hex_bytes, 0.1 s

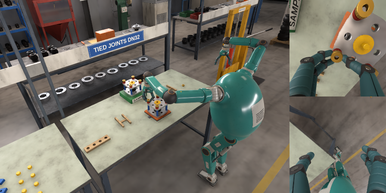R 751 890 1822, 1 100 0, 100 -1 -3, 121, tips 0 -70 145, 12 68 146, -12 68 147. L -15 973 1345, -1 100 0, 90 1 -44, 17, tips 0 17 145, 12 -20 146, -12 -15 145. Base. Camera 1111, -3 57 82, 100 5 0

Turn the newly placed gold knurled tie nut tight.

8008008008008008000BB8008008008008008008008008008008008008027FE868FA7800800800800800800800800800800800800
